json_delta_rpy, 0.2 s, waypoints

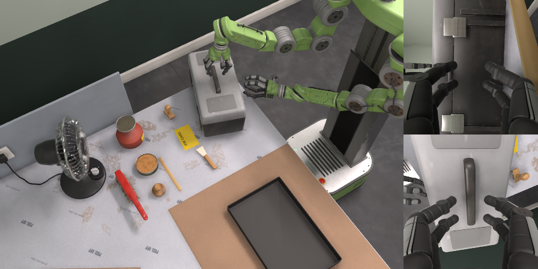R 555 -340 1045, 13 -4 -99, 93 -34 14, 45, tips 18 -31 147, 18 30 147, -18 30 147, -18 -30 147. L 413 -294 882, 73 -68 1, 1 -1 -100, 45, tips 18 31 147, 18 -30 147, -18 -30 147, -18 30 147. Camera 1158 740 2504, -22 -48 -85, -86 50 -6

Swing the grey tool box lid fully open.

{"right": {"position": {"x": 0.6, "y": 0.0, "z": -3.3}, "rotation": {"roll": 0.2, "pitch": 0.7, "yaw": 0.0}, "thumb": {"thumb_x": 0.0, "thumb_y": 0.2, "thumb_z": 0.0}, "index": {"index_x": 0.0, "index_y": -0.3, "index_z": -0.1}, "middle": {"middle_x": 0.0, "middle_y": -0.3, "middle_z": -0.1}, "ring": {"ring_x": 0.0, "ring_y": 0.3, "ring_z": -0.1}}, "left": {"position": {"x": 1.6, "y": -0.1, "z": -0.7}, "thumb": {"thumb_x": 0.0, "thumb_y": 0.0, "thumb_z": 0.3}, "index": {"index_x": 0.0, "index_y": 0.3, "index_z": -0.1}, "middle": {"middle_x": 0.0, "middle_y": 0.3, "middle_z": -0.1}, "ring": {"ring_x": 0.0, "ring_y": -0.3, "ring_z": -0.1}}}
